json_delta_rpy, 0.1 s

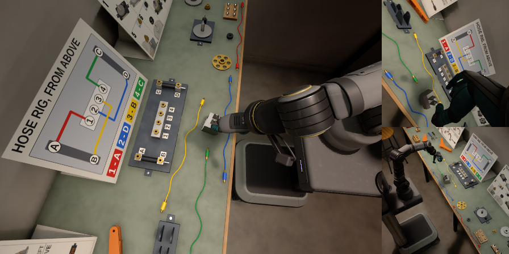R 442 75 1027, -21 -30 -93, 98 -4 -21, 24, tips 13 13 91, 13 63 91, 5 36 63. Base. Camera 538 267 1476, 2 -38 -92, -100 -9 1

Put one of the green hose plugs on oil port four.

{"arm": {"position": {"x": 9.0, "y": 8.3, "z": -21.5}, "rotation": {"roll": -4.4, "pitch": -2.3, "yaw": 0.2}, "grip": 0.22, "index": {"index_x": -0.5, "index_y": -2.5, "index_z": 0.0}}}
